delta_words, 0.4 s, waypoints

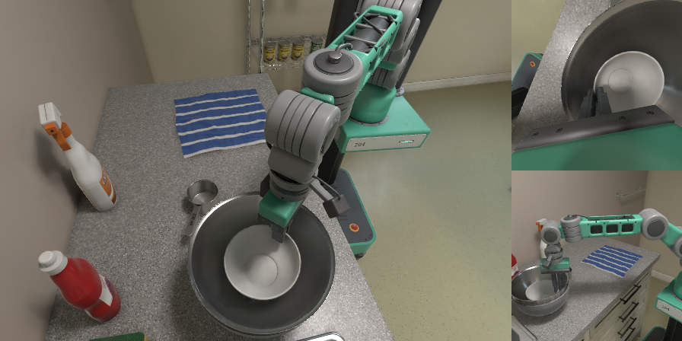R 59 473 255, -1 100 -2, -54 -2 -84, 8. Camera 571, 2 75 66, 100 -2 0

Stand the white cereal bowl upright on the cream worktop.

R right 1 up 1 tipaway 0 close 8
